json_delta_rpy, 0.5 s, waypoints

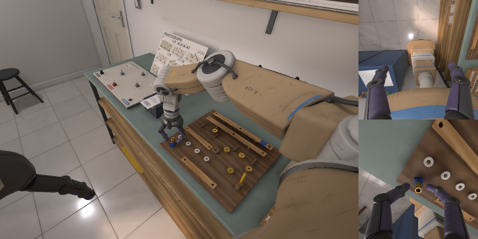R 494 -365 51, -1 1 -100, -82 -57 0, 34, tips 0 -26 146, 0 25 146. L 282 48 351, -1 0 -100, 0 -100 0, 126, tips 0 75 146, 0 -74 147. Base. Head -40 42. Camera 82 -56 638, 56 -48 -67, -64 -77 0

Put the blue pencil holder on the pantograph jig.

{"right": {"position": {"x": 0.0, "y": 0.0, "z": -20.0}, "rotation": {"roll": 0.0, "pitch": -0.2, "yaw": 0.1}, "thumb": {"thumb_x": 0.0, "thumb_y": -0.2, "thumb_z": 0.1}, "index": {"index_x": 0.0, "index_y": 0.3, "index_z": 0.1}}, "left": {"position": {"x": -0.1, "y": 0.8, "z": -0.1}, "rotation": {"roll": -0.2, "pitch": -0.4, "yaw": -0.1}}, "base": {"forward": -0.3, "left": 0.0, "turn_left": 0.0}, "head": {"pan": 0.1, "tilt": 0.0}}
